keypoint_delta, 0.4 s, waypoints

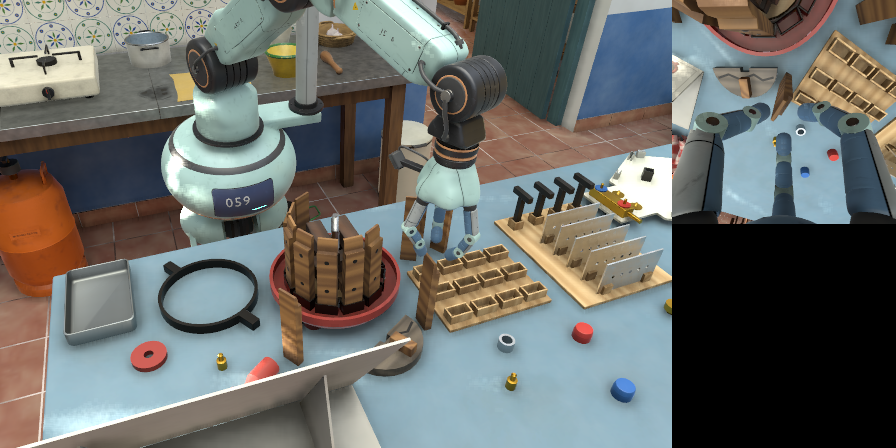R 159 514 650, -5 100 -2, 93 5 35, 33, tips 0 -25 147, 21 13 146, -21 12 147. Base. Camera 687, 0 59 81, 100 -1 0

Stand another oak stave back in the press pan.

R501552500496500497504500501t500500499i500500500m500500500
